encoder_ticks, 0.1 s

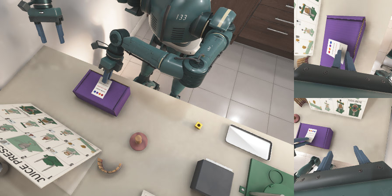R joints 90 69 -57 99 -83 92 -1, 490 -342 1066, 42 28 -86, 53 -85 -2, 66. L joints 102 3 -92 96 -110 82 10, 472 -97 952, 52 -12 -85, -86 -12 -50, 12. Torso joints 299. Base. Camera 714 274 1604, -37 -23 -90, -56 83 2
3068,2837,1398,3171,1103,3091,2040,66,3203,2087,1005,3135,794,2986,2157,12,299,0,0,2048

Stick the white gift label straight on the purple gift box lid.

3068,2837,1397,3171,1103,3091,2040,66,3206,2085,1007,3143,796,2992,2165,12,299,0,0,2048
